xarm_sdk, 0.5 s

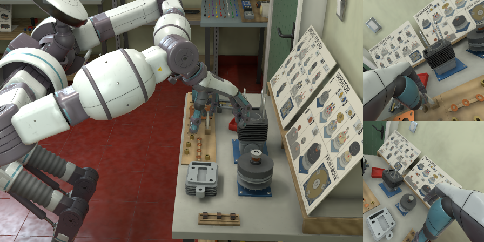R 719 -445 286, 0 0 -100, 94 34 0, 111, tips 21 -8 153, 30 124 155, 6 124 155. L 694 -23 91, 11 2 -99, -99 -12 -11, 0, tips 21 -46 153, 25 -68 155, 8 -54 89. Base. Camera 686 -1513 896, -5 87 -49, 100 5 -1
right.set_servo_cartesian([719.0, -444.7, 285.6, -180.0, 0.0, 110.0])
right.set_gripper_position(794)
right.move_thumb(21.4, -7.7, 153.4)
right.move_index(29.6, 123.8, 154.5)
right.move_middle(6.0, 123.8, 154.6)
left.set_servo_cartesian([694.3, -23.1, 91.4, -173.7, 0.1, -83.3])
left.set_gripper_position(0)
left.move_thumb(21.2, -46.2, 152.8)
left.move_index(24.6, -67.7, 155.1)
left.move_middle(8.4, -54.3, 88.7)
base.move(0.0, 0.0, 0.0)

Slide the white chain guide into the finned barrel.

right.set_servo_cartesian([718.9, -444.7, 285.7, -180.1, 0.0, 109.9])
right.move_thumb(21.5, -7.3, 153.8)
right.move_index(29.8, 124.4, 155.0)
right.move_middle(5.7, 124.2, 154.5)
left.set_servo_cartesian([694.2, -23.1, 100.5, -173.7, 0.1, -83.3])
left.move_thumb(22.9, -60.4, 148.2)
left.move_index(27.0, -54.5, 150.3)
left.move_middle(8.4, -54.4, 81.5)
base.move(-0.1, 0.0, 0.0)
